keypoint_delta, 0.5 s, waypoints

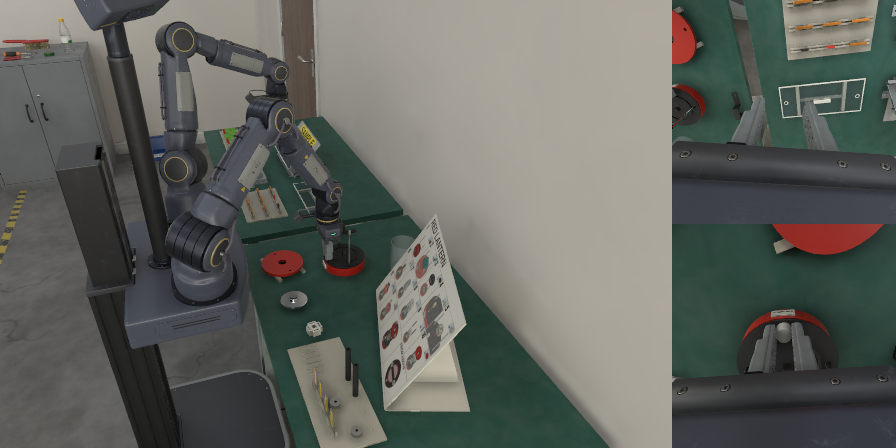R -35 929 1306, -1 100 0, -32 0 95, 16. L -189 676 1605, 0 100 0, -12 0 99, 40. Base. Camera 983, -1 53 85, 100 1 0

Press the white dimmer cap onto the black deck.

R500502499506501486496501514 L500500500500500500500500500 B500500500
